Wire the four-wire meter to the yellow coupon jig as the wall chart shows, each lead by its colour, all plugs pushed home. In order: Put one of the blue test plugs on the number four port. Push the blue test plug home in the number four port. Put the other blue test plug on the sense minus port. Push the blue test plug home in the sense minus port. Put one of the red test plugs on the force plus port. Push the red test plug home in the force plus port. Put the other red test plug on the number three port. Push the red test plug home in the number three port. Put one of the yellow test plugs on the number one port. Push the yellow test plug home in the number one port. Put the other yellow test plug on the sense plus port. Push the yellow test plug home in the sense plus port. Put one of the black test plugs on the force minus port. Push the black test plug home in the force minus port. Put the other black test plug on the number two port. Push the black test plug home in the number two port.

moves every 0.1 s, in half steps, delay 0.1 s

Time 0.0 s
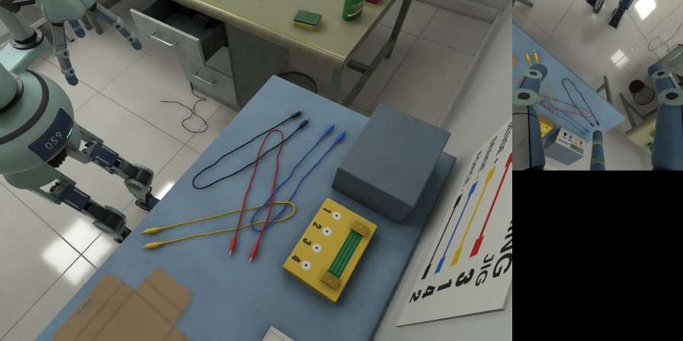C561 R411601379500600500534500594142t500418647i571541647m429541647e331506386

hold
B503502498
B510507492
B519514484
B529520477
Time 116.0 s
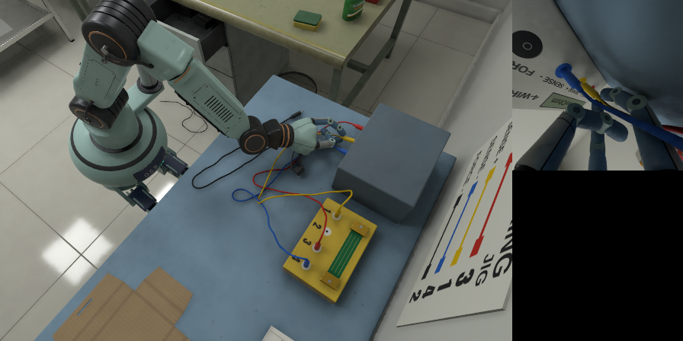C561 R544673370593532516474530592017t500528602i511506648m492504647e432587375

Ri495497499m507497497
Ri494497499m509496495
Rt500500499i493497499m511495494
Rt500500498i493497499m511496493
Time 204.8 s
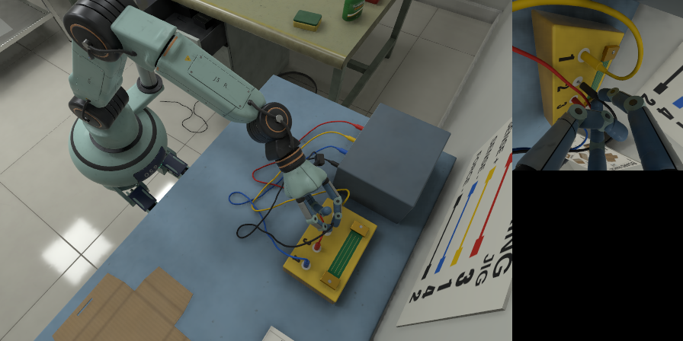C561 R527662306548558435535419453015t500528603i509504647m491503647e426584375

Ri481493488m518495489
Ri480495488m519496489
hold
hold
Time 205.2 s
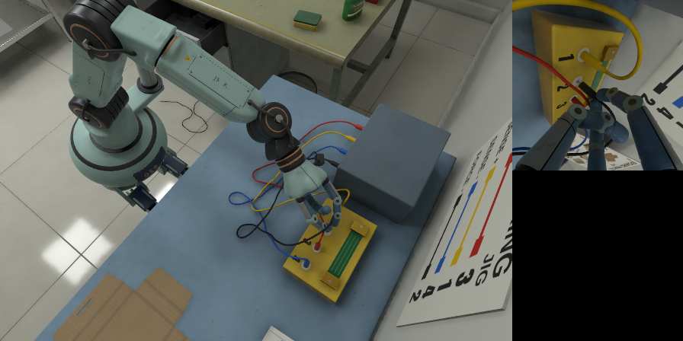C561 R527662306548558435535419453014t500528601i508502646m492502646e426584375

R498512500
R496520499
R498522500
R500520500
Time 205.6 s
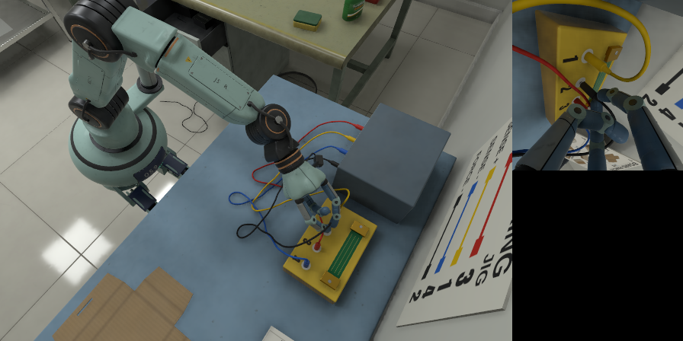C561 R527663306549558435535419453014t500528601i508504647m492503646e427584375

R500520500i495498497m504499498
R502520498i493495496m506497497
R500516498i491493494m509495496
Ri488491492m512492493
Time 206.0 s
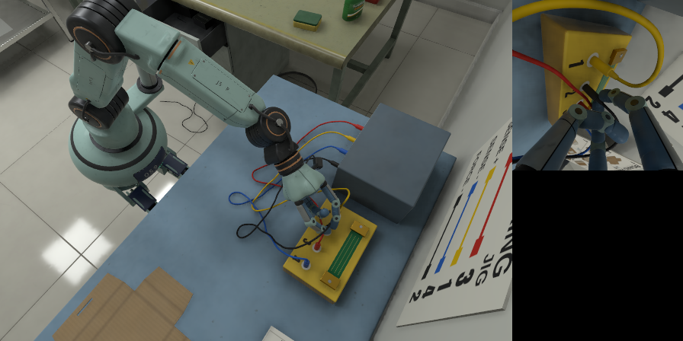C561 R527665306549558435535419453016t500528601i508506647m492506647e427585374

Ri486488490m514490492
Rt500500501i485488490m515489490
hold
hold
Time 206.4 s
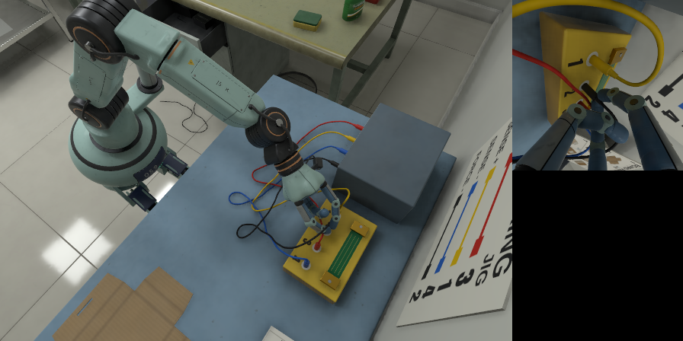C561 R527665305549558435534419453014t500528601i508503646m493503646e427585374

R500514500
hold
R500514500
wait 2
Rt500500499i508505499m492505499
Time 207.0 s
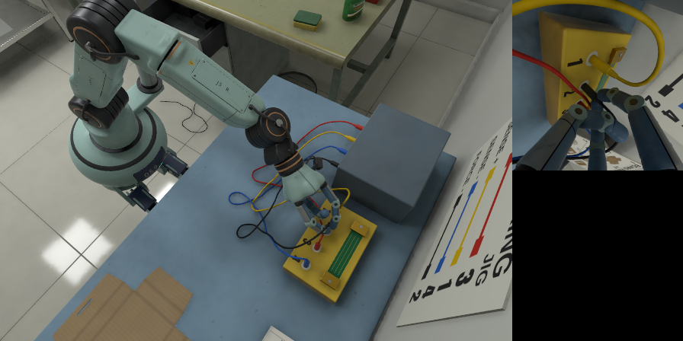C561 R527665305549558435534418453013t500528602i508503646m493503646e428585374

Rm492505500
Rt500500501i509504499m491504499
Ri510503500m490502499
Ri504502501m492503501
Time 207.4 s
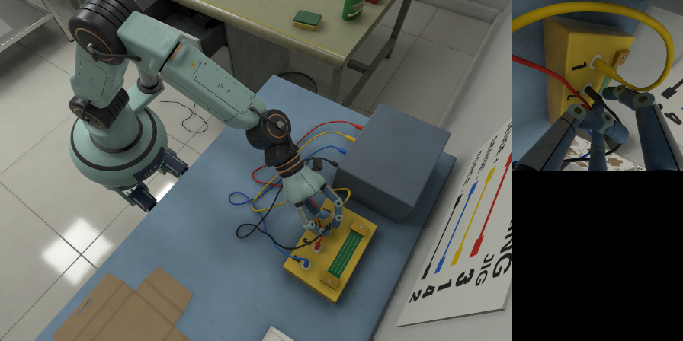C561 R527667305548558435535419453025t500529601i516508645m487508645e428585374

Ri500501501m497502502
Ri497500501
Rm501500502
Ri498500501
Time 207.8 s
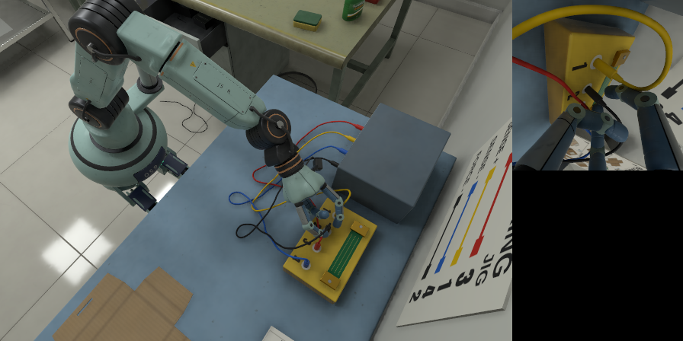C561 R527667305548559435535419453028t500529602i518509646m484509645e428585374

hold
hold
R492490510t500472534i506504500m492505500
R483476523t500440543i516509500m480512500
R471454539t500443535i515509500m477513499
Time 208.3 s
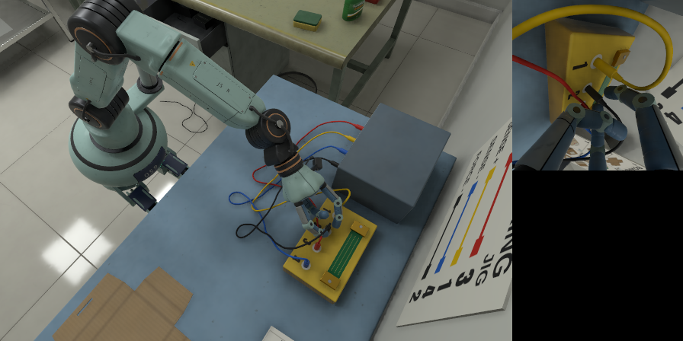C561 R526666306548559435535419453026t500524611i517510647m484510646e427584374

R460436551t500462513m480511499
R459416548t500483503m489506499
R461404536t500493501m501499501
R462400531m506496501
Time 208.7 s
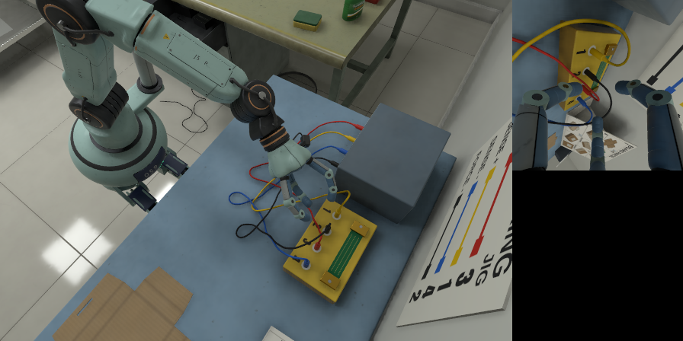C561 R519653316549558435535419453061t500466646i532518647m460523646e415576380

R461400526t500499500m507496501
R464408523
R471424518
R481448512500500500500
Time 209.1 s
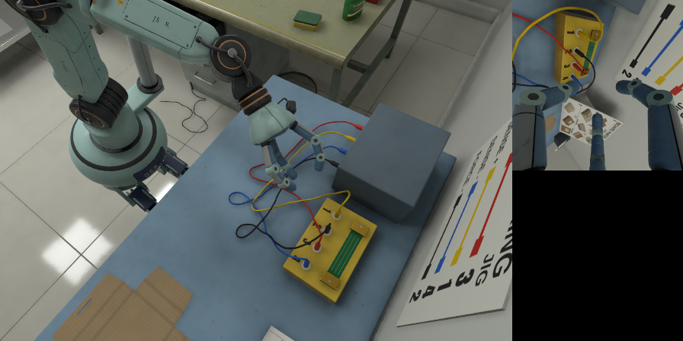C561 R510631322549559435535419453059t500463647i532519647m467519647e400570386

R490468508
R495484503
hold
hold
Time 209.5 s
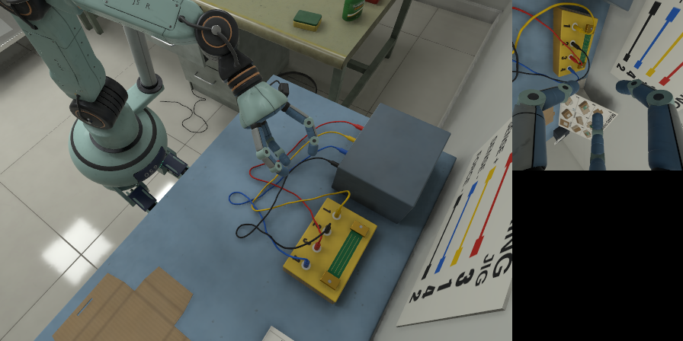C561 R507623324549559435535419453058t500463647i532519647m467519647e395569387

hold
hold
hold
hold
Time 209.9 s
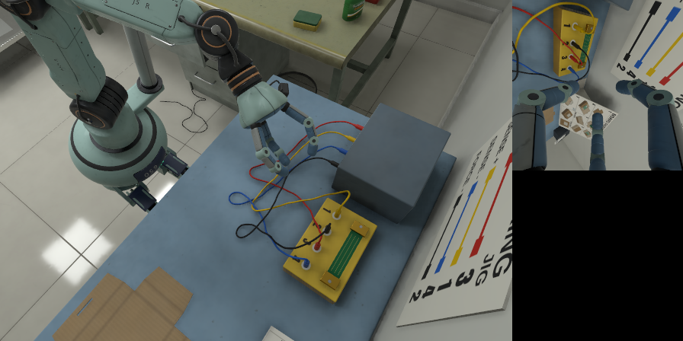C561 R507623324549559435535419453058t500463647i532519647m467519647e395569387

hold
hold
hold
hold
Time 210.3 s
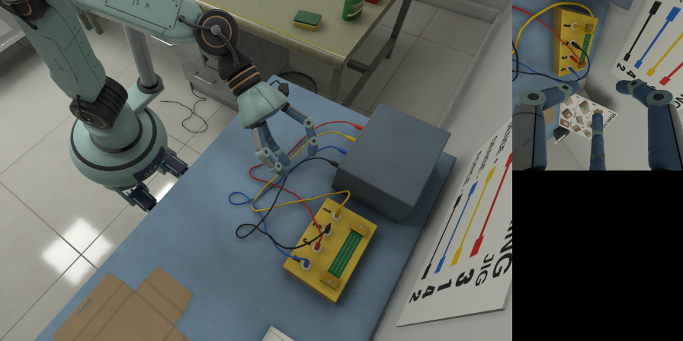C561 R507623324549559435535419453058t500463647i532519647m467519647e395569387

done
